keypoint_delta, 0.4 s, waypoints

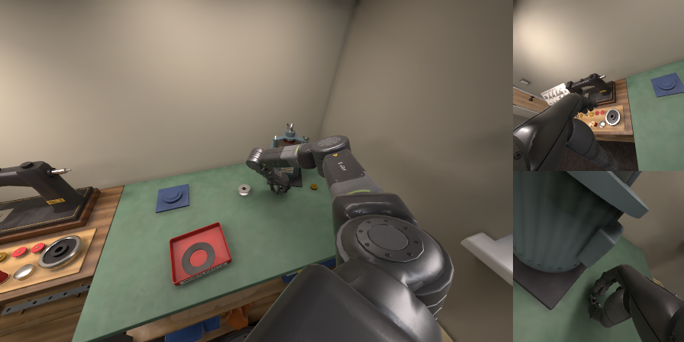R 107 625 586, 0 100 0, 100 0 2, 23, tips 15 27 124, 24 65 125, 7 66 125, -10 40 66, -22 39 59. L -477 232 197, 0 100 0, 69 0 -72, 96, tips 15 12 123, 21 -106 124, 4 -106 125, -13 -107 122, -28 -104 102. Base. Head -44 40. Camera 650, 0 65 76, 100 -1 0

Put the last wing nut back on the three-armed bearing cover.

R500511499511501501489501501t499505500i500492500m500493500r500500500l500500500 L500500500 B500500500
